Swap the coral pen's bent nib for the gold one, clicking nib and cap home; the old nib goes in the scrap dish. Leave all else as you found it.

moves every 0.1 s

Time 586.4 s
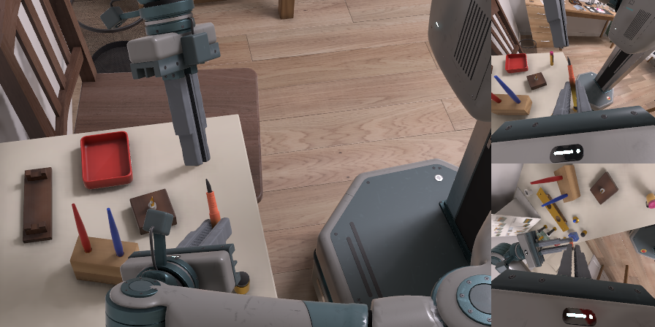C552 R483693397517579441556542571007e484659519 L491710381526556579595470490013e559668324

R457518542512522489500e499494520
R450529546515528488500e499497519
R446534548516532487500e499500516
R444536549516534488500
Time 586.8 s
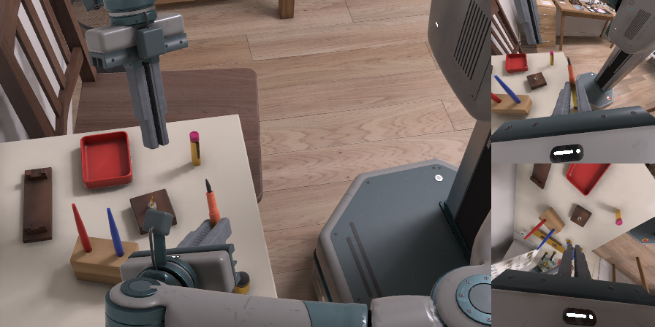C552 R469702410513585448578524558007e484657526 L491710381526556579595470490013e559668324

R444537549516535489500
R445538548515534491500
R449538545513533492500
R458540537510527494500
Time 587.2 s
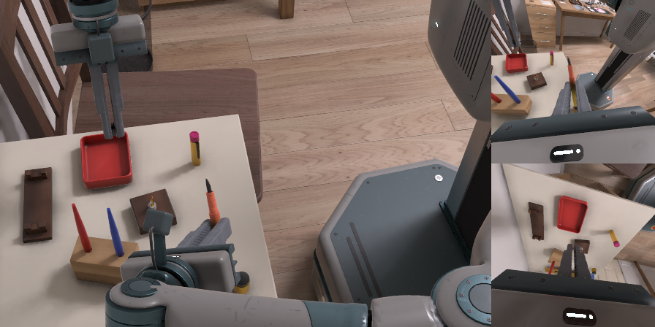C552 R448716427505592461598503521007e484659530 L491710381526556579595470490013e559668324

R469542528508521496500
R482541517505512498500
R491536509503506500500
R497525504
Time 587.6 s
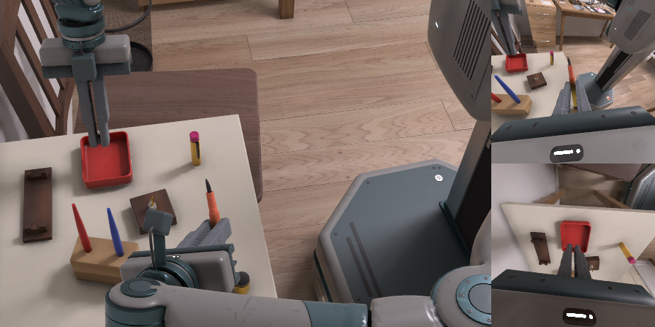C552 R442730433502594466600500506007e483664530 L491710381526556579595470490013e559668324

R500515502500501501500
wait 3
R501499501
hold
hold
R501500501
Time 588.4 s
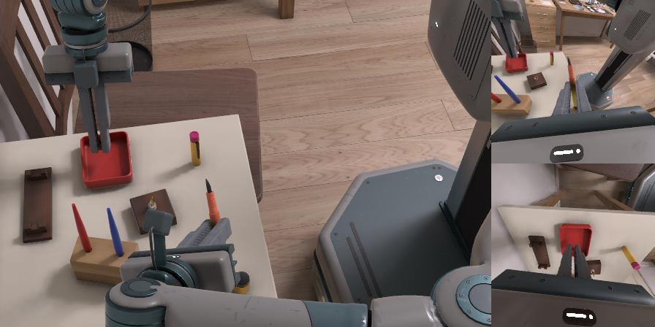C552 R442732433502594466600500506007e482666531 L491710381526556579595470490013e559668324

R501502501
R501508501
R502514501
R502518501
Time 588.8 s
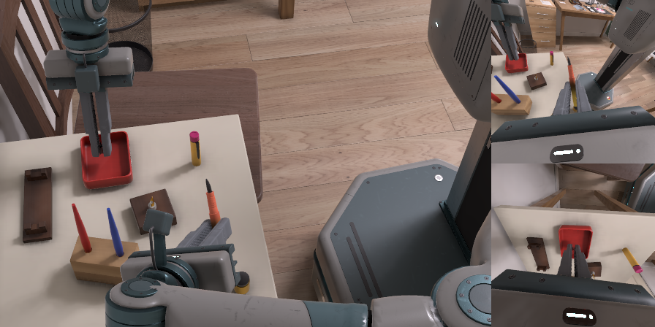C552 R442736433502594466600500506007e482667531 L491710381526556579595470490013e559668324

R502518501
R501514501
R501508501500500500517
R501503501
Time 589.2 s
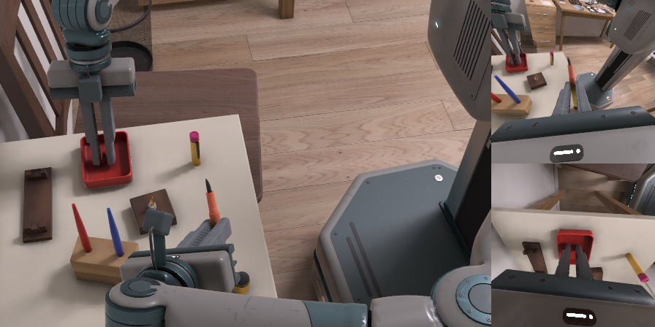C552 R442740433502594466600500506024e482670531 L491710381526556579595470490013e559668324

hold
hold
hold
hold
R501494501
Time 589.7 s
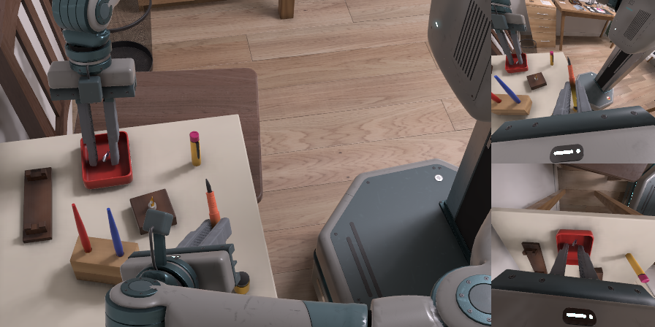C552 R442741433502594466600500506024e482670531 L491710381526556579595470490013e559668324

R501487501
R501473501e502485498
R501461500500501500500
R503452498501505499500
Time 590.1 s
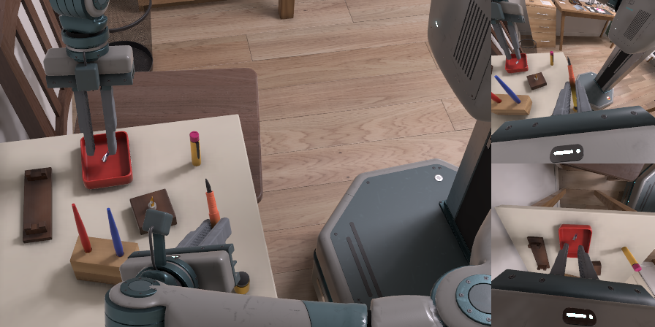C552 R442732433501594466600500505024e482666531 L491710381526556579595470490013e559668324

R508453494503510497500
R514463487506519494500
R520475480509529491500
R525487473511538490500
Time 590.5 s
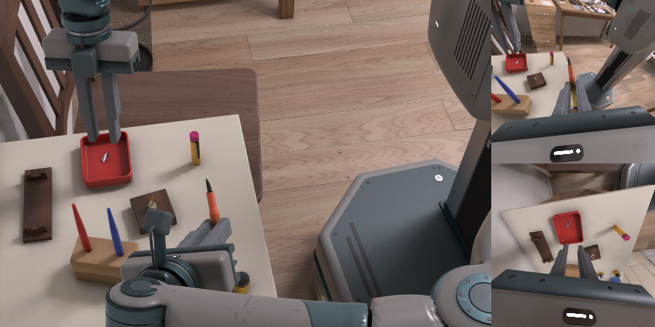C552 R446720428501596473598493481024e484656525 L491710381526556578595470490013e559668324

R528494470513543490500
R530497469513546492500
R531498469513546493500
R530498470513546495500e522485440
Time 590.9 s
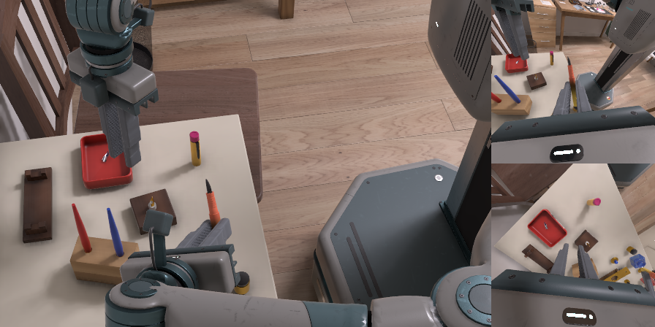C552 R456719417501599487574491433024e488649507 L491710381526556579595470490013e559668324

R528500471512544497500
R524505476510538499500
R519510482508529500500
R512515490505518500500
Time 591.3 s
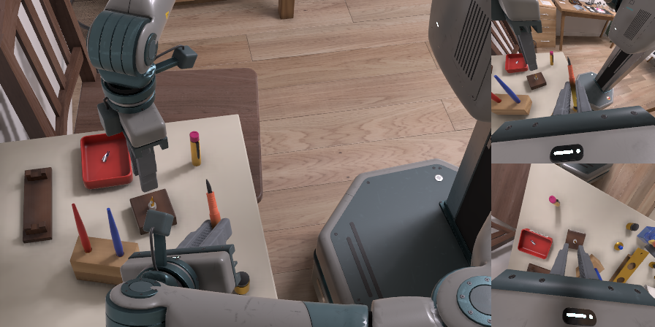C552 R463722409500600499540499408024e495646490 L491710381526556579595470490013e559668324

R506516495503510500500
R502513499
R501508501
hold
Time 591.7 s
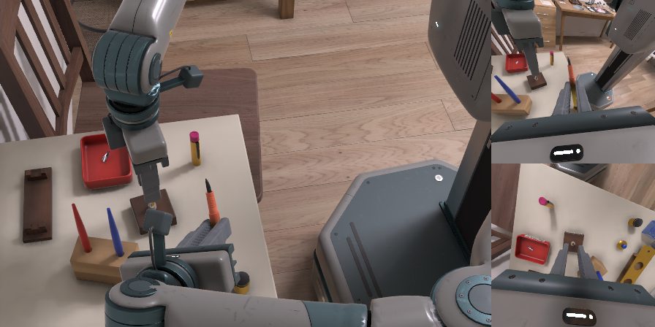C552 R464726408500600501534501406024e496649486 L491710381526556578595470490013e559668324

hold
hold
R502503501499499500496
R502507502
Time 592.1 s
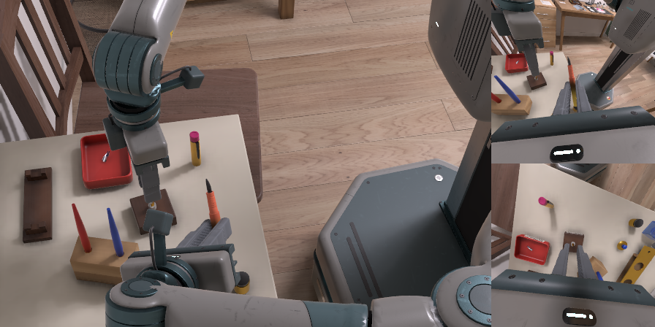C552 R464727408500600500535500406020e496649487 L491710381526556579595470490013e559668324

R502513502
R502516503
R502517502
R502515501
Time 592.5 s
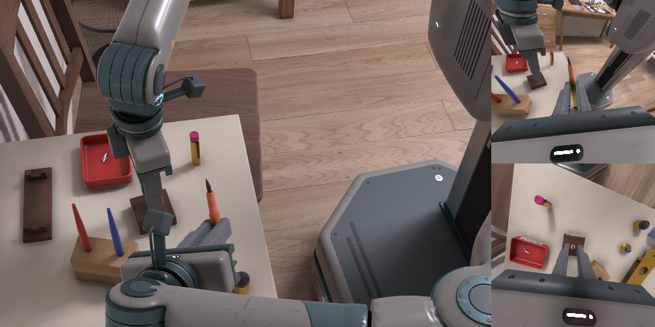C552 R465732408500600500535500406020e495651488 L491710381526556579595470490013e559668324

R501510501
R501506501
hold
hold
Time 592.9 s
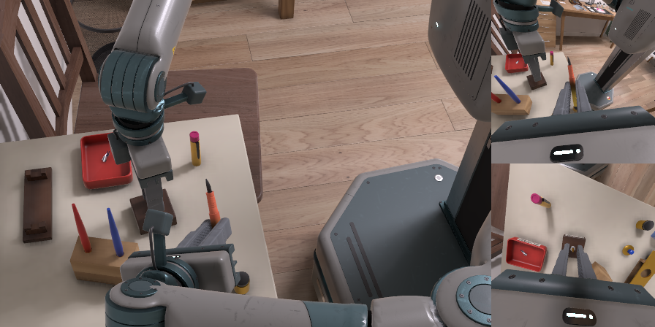C552 R465735408500600500535500406020e494653487 L491710381526556579595470490013e559668324

hold
R501499502500500500480
hold
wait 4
R501495501
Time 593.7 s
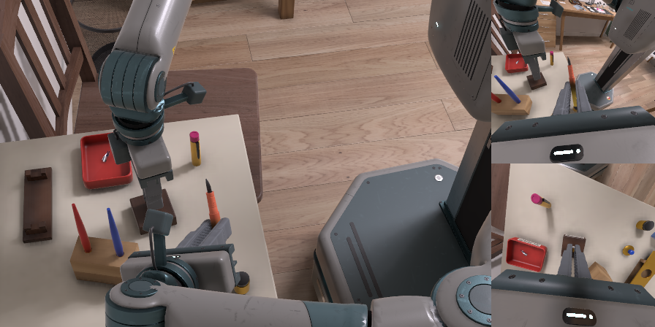C552 R465735408500600500535500406007e494653488 L491710381526556579595470490013e559668324

R501490501
R501479501
R501468501500498500500
R503459501498494500500
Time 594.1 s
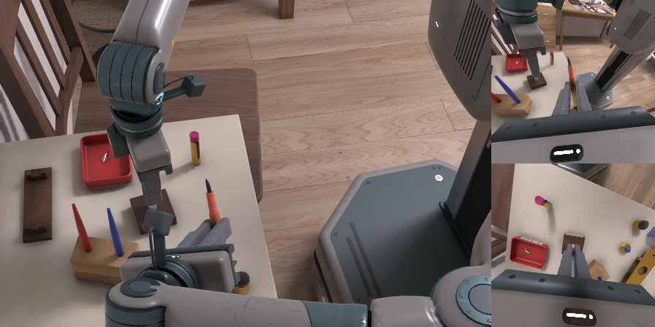C552 R465730408500600500536500407007e495650488 L491710381526556579595469490013e559668324

R505455501496488499500
R509459502493477499500
R512465501490468499500
R515472501488460500500
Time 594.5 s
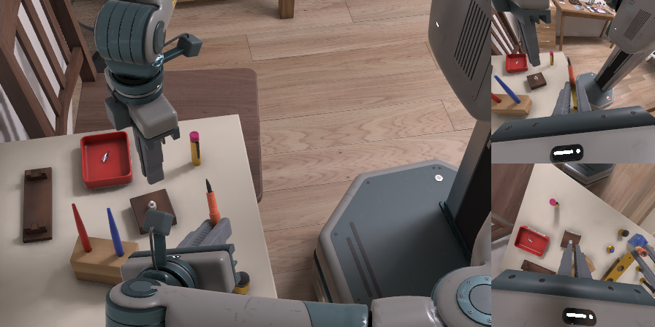C552 R467716408501600494555494417007e495644493 L491710381526556579595470490013e559668324

R517476501486456501500
R518477501485454502500
R518478500484453504500e488508531
R517477499483454506500e489509530
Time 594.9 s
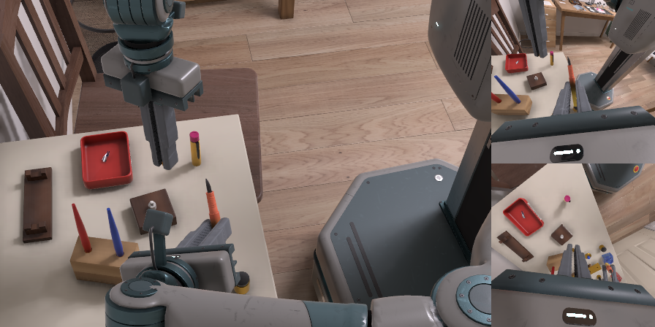C552 R472708408506598479589486458007e491644505 L491710381526556579595470490013e559668324

R517477498482454508500e490510528
R516477495482455510500e491513524
R516477492481455512500
R515477489481456513500
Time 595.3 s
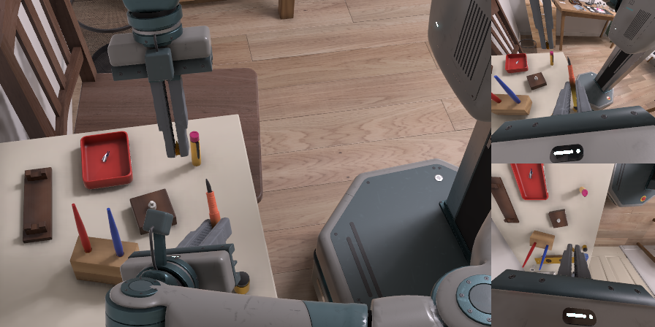C552 R478701406510593464599494511007e488647514 L491710381526556579595470490013e559668324

R515477488480457515500
R514476488480458517500
R514477487480460518500
R513479487480463519500
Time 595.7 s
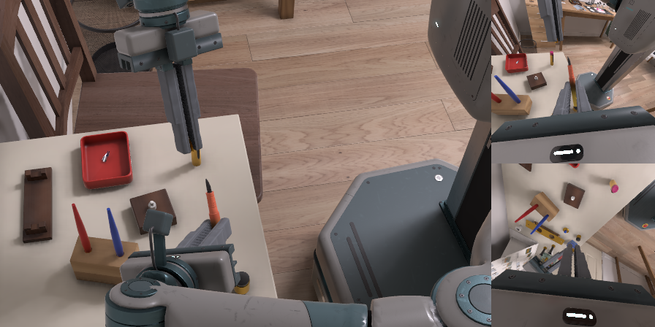C552 R482693401515585449581519556007e485653518 L491710381526556579595470490013e559668324

R512483487482467518500
R511492486485475514500
R510501486490483510500
R508509486
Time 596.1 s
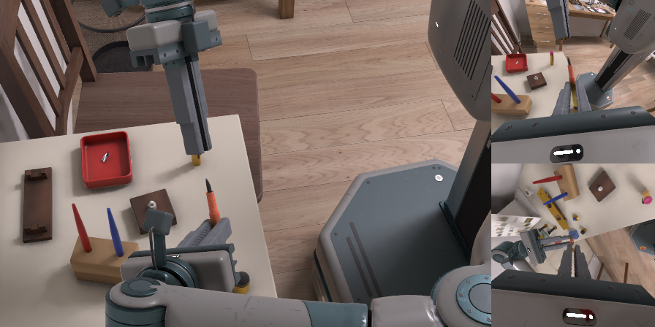C552 R486690396518578440554543572007e484660518 L491710381526556578595470490013e559668324

R506511488498496503500
R504509492499499501500
R502506496
hold
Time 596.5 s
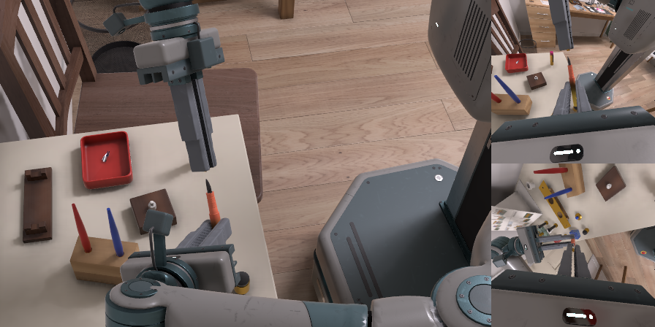C552 R487693393518577439550546573007e484662516 L491710381526556579595470490013e559668324

hold
hold
R501502499
R500505498
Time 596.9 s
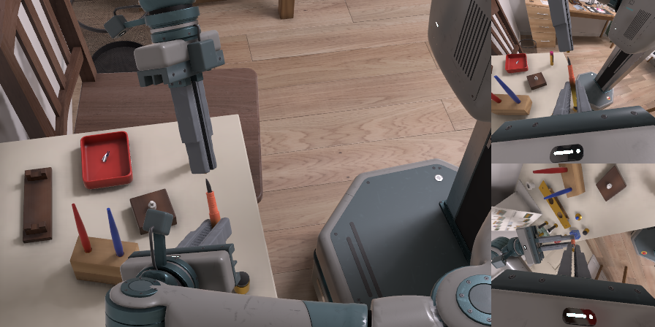C552 R487694392518577439550546573007e484662516 L491710381526556579595470490013e559668324

R500507497
R501507497
R502505496
R503505496
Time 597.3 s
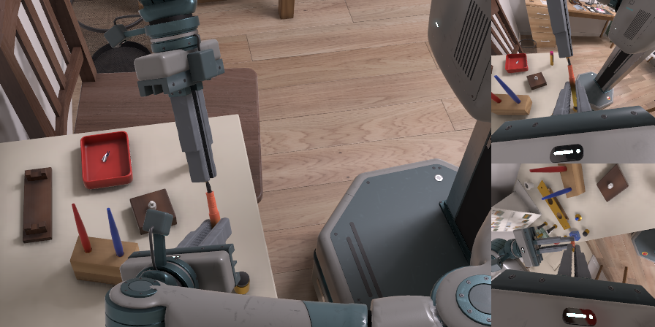C552 R487697391518577439550546573007e484664514 L491710381526556579595470490013e559668324

R503505496
R503505496
R503505497
R502504497
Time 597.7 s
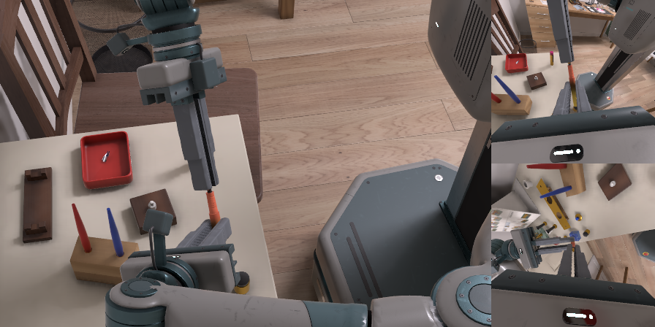C552 R488699389518577439550546573007e484665513 L491710381526556579595470490013e559668324

R502505497
R502505496
R503506495
R503507495
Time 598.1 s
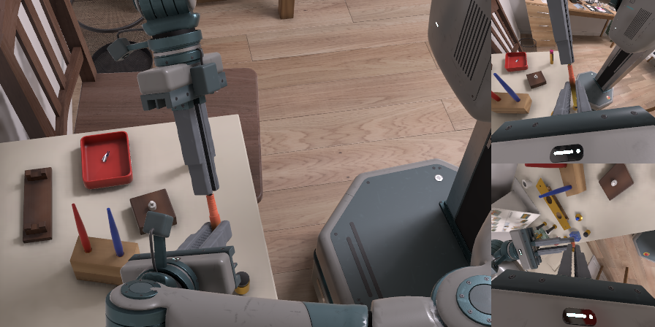C552 R488700388518577439550546573007e484666512 L491711380526557578595469490013e559668324

R504509494
R504510493
hold
hold
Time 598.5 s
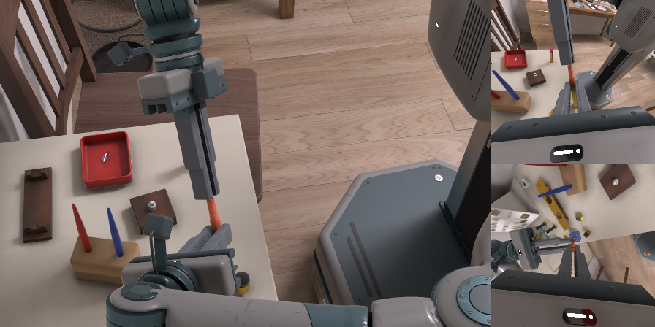C552 R488701387518577439550546573007e484666511 L492712380527557577595469491013e559668324

hold
hold
R503501501
R502497504
R501494506
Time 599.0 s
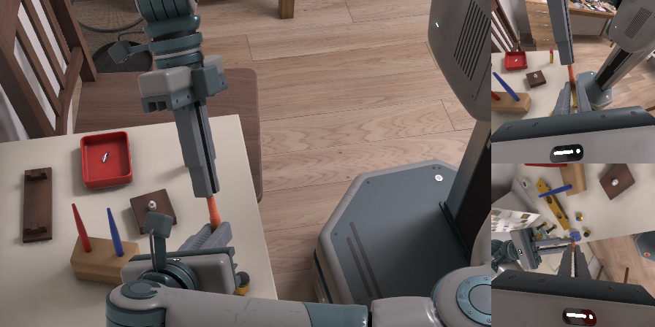C552 R488700388518577439550546573007e484666512 L492711380527557578595469490013e559668324

R500495506
R500496504
hold
hold
hold
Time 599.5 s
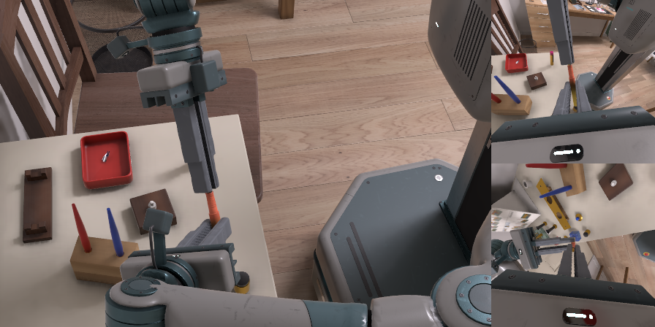C552 R488699388518577439550546573007e484666512 L491710381526556578595470490013e559668324

R501499502500500500513
hold
hold
hold
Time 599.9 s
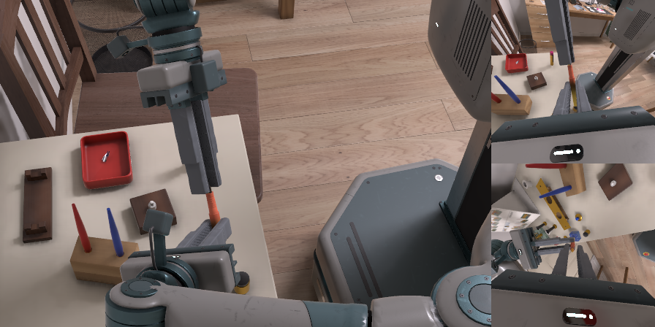C552 R488699389518577439550546573020e484666512 L491710381526556579595470490013e559668324

R501496503500500500518
R499491507
R497485513501500500500
R495479521501501500500
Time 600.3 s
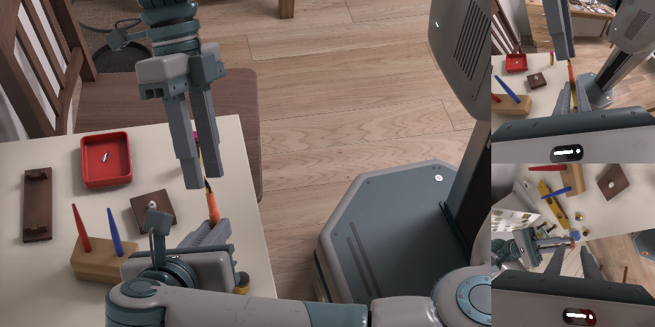C552 R487696391518577440551545573038e484664514 L491710381526556579595470490013e559668324

R494482530506504499500
R493492541512508498500e502475518
R492508551521514497500e504470514
R491526560530521497500
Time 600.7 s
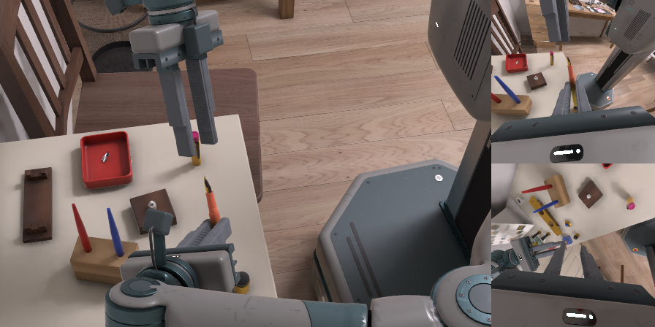C552 R484695404515585450559533574038e484657520 L491710381526556579595470490013e559668324

R491538566535526498500
R490544569537530500500
R491544565534528503500
R493542556529525504500
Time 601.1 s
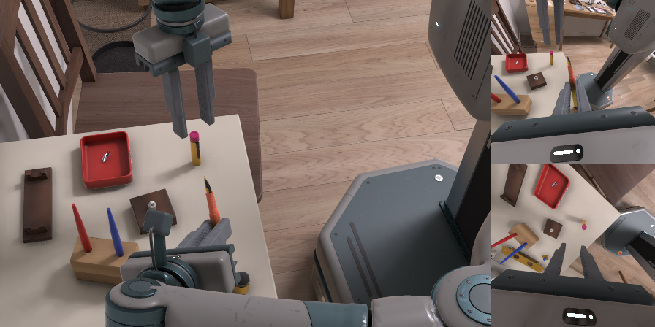C552 R481709426504599484581505558038e487648521 L491710381526556579595470490013e559668324

R496537541521518504500
R497531525513511503500
R499522513
R500514505
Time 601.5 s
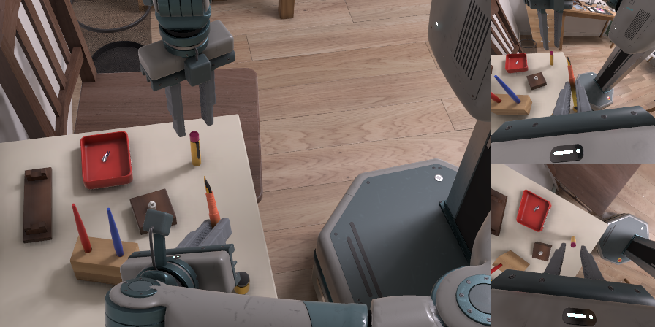C552 R480720434501600499588500547038e487648520 L491710381526556579595470490013e559668324

R501507502
hold
hold
hold
R501502501500500500492
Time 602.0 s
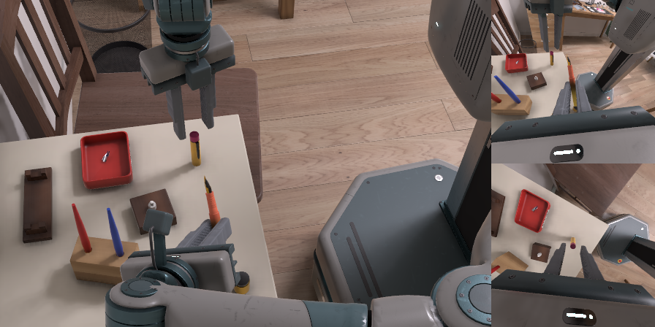C552 R480721434500600500588500547038e487649520 L491710381526556579595470490013e559668324

R501506501
R501515501
R501521501
R501525501e497512497
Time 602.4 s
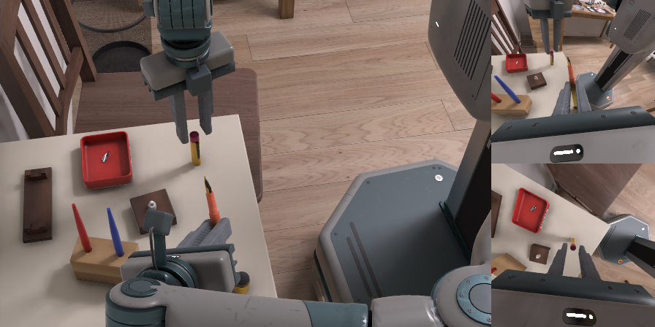C552 R480725434500600500588500547030e486651519 L491710381526556579595470490013e559668324

R501523501e498510497
R501516501e498509497
R501510502
hold
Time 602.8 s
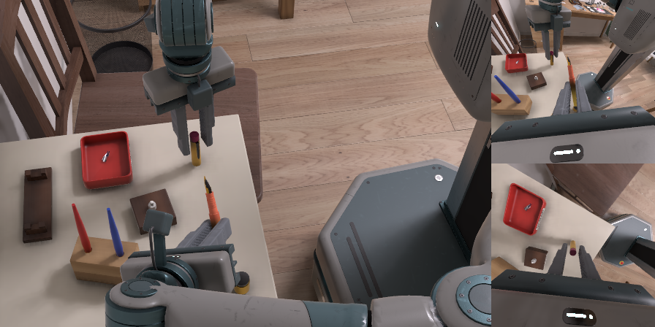C552 R480732434500600500588500547030e485654519 L491710381526556579595470490013e559668324

hold
hold
R501499501500500500470
hold
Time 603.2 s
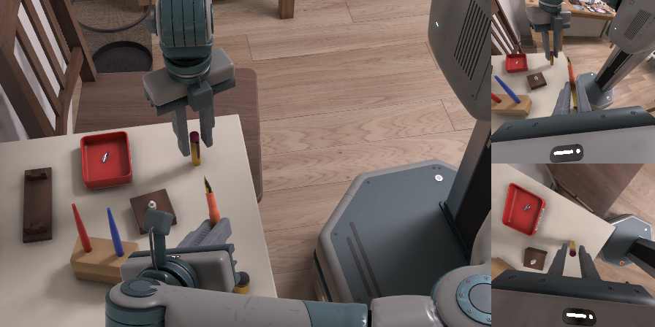C552 R480732434500600500588500547028e485654519 L491710381526556579595470490013e559668324

hold
hold
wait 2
R501493501
R501485501
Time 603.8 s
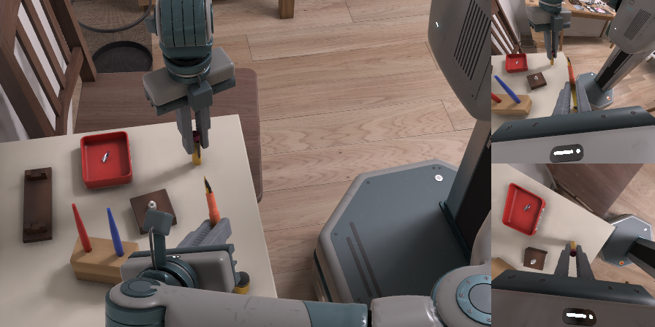C552 R480732434500600500588500547015e485654519 L491710381526556579595470490013e559668324

R500470500
R501458500500499500500
R501449497498495500500
R502447493495489499500
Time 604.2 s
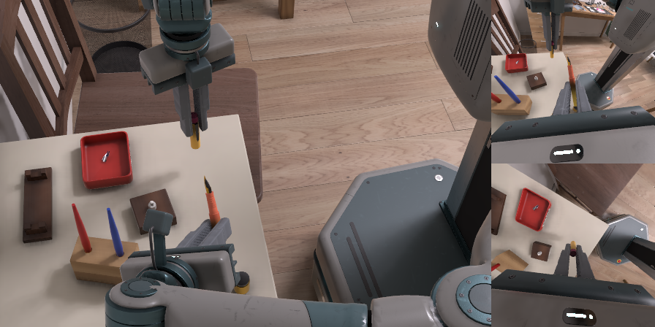C552 R480718434500600499587500550015e487648519 L491710381526556579595470490013e559668324

R502450485490479499500
R503456478486470498500
R504461472482462499500
R504464469479458501500e496512503
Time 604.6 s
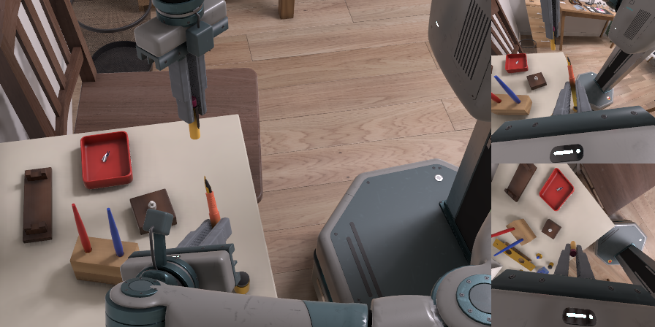C552 R481703426505599484564509576015e487646521 L491710381526556579595470490013e559668324

R505465467477457503500
R505465467476457506500
R505464467475458508500
R504465467474459511500
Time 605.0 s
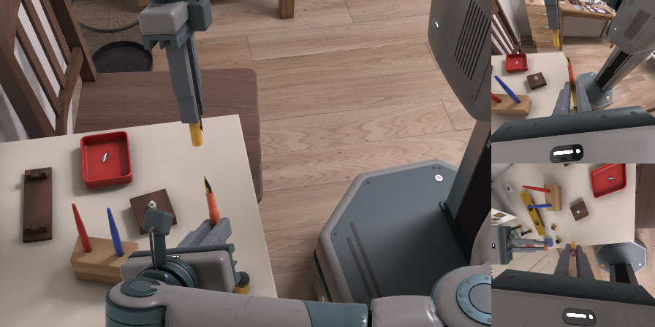C552 R482692414513592462520536591015e486651522 L491710381526556579595470490013e559668324

R504466468474461513500
R504470469475465514500
R505479472480472512500
R506489475485480510500
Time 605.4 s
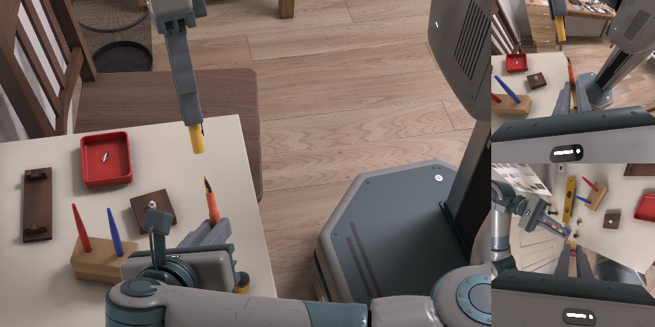C552 R483683404518581445478558578015e484658520 L491710381526556578595470490013e559668324

R506500480490488506500
R505506485
R504508492
R502505496
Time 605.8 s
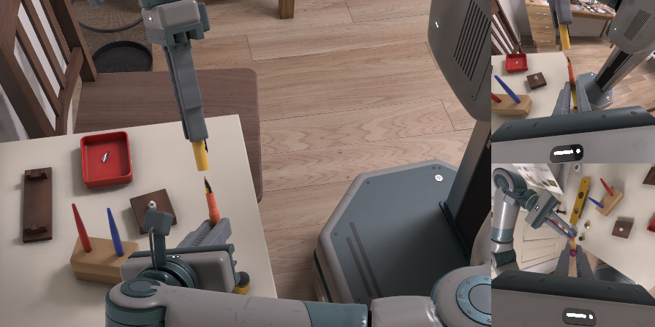C552 R485685398519578441470562573015e484662517 L491710381526556579595470490013e559668324

R502502499
hold
hold
hold
R502501500
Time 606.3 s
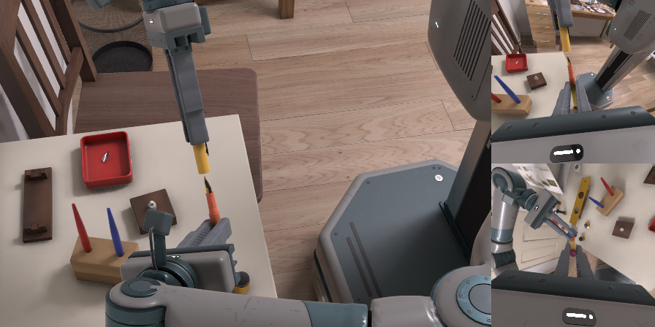C552 R485685398519578441471562573015e484662517 L491710381526556579595470490013e559668324

R503504498
R505509494500499500500
R505513492
R505514491
